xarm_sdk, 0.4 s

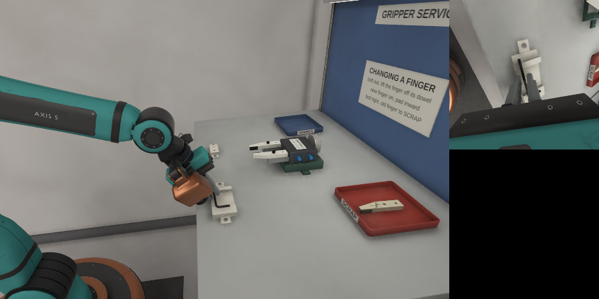R 534 -176 885, 47 -17 -87, 81 -30 50, 13. Base. Camera 330 -656 1291, 41 78 -47, 87 -49 -6
arm.set_servo_cartesian([533.9, -176.3, 884.9, 150.2, -0.2, 69.6])
arm.set_gripper_position(100)
base.move(0.0, 0.0, 0.0)

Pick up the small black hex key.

arm.set_servo_cartesian([534.6, -177.3, 883.4, 150.0, -0.1, 69.6])
base.move(0.2, -0.1, 0.0)
